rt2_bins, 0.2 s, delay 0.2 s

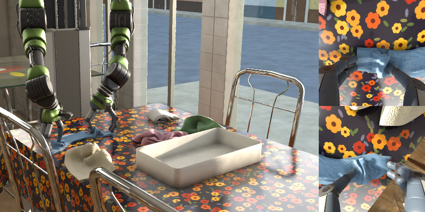R 485 -304 803, 0 0 -100, 60 -80 0, 68, tips 0 -43 145, 12 42 146, -12 42 147. L 429 -76 803, 0 0 -100, -21 -98 0, 64, tips 0 41 145, 12 -40 147, -12 -40 146. Base. Camera 2038 -905 1391, -79 55 -26, 56 83 2

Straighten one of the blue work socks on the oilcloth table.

0 129 126 128 128 128 128 116 128 128 128 128 128 128 128 128 128 128 130 129 128 128 128 125 128 128 128 128 128 128 128 128 128 128 128 128
